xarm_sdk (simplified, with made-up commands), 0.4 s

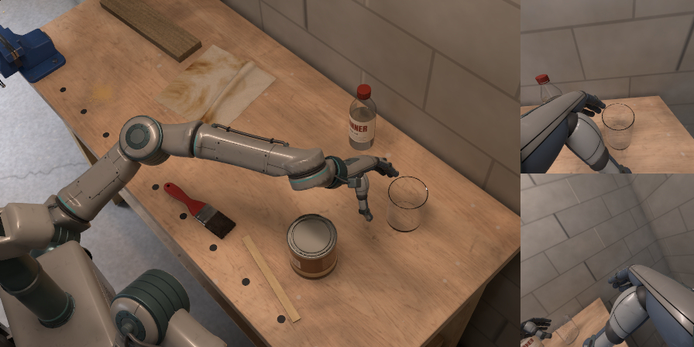R 477 -375 251, 59 75 -30, 80 -58 15, 93, tips 15 -10 122, 21 103 119, 4 105 123, -13 105 119, -28 101 98. L 720 -56 150, 26 -46 -85, -87 -49 -1, 93, tips 15 13 120, 21 -107 117, 4 -108 122, -13 -109 117, -28 -104 97. Camera 264 -585 1253, 20 54 -82, 87 -48 -11
right.set_servo_cartesian([477.4, -375.1, 250.7, 153.0, -70.6, 80.0])
right.set_gripper_position(850)
right.move_thumb(14.8, -9.7, 122.0)
right.move_index(21.3, 103.4, 119.1)
right.move_middle(3.9, 105.1, 122.9)
right.move_ring(-12.6, 105.4, 119.5)
right.move_little(-28.4, 101.5, 98.4)
left.set_servo_cartesian([720.1, -55.7, 150.4, -179.5, -31.7, -61.2])
left.set_gripper_position(850)
left.move_thumb(14.6, 12.6, 120.5)
left.move_index(21.1, -106.6, 117.2)
left.move_middle(4.2, -108.2, 121.7)
left.move_ring(-12.9, -108.9, 117.5)
left.move_little(-28.4, -104.3, 96.7)

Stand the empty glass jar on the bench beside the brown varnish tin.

right.set_servo_cartesian([478.0, -375.1, 250.4, 153.2, -70.6, 79.8])
left.set_servo_cartesian([781.1, -46.2, 148.8, -179.4, -32.9, -65.6])
left.move_thumb(14.6, 12.8, 120.0)
left.move_index(21.5, -106.7, 117.3)
left.move_middle(4.2, -108.3, 122.0)
